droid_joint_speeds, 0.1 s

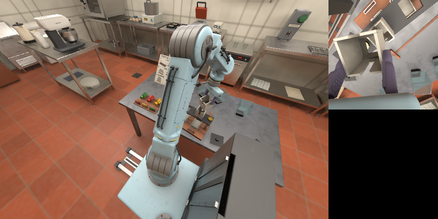R joints 77 26 -27 102 -5 78 -8, 24 -448 313, 11 16 -98, 81 -58 0, 57. Torso joints 534. Base. Camera -20 118 778, 34 -55 -76, -85 -52 0

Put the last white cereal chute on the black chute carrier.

[-0.13, 0.19, 0.30, -0.30, -0.26, 0.54, -0.46, 0.34, 0.000, 0.000, 0.000, 0.00]
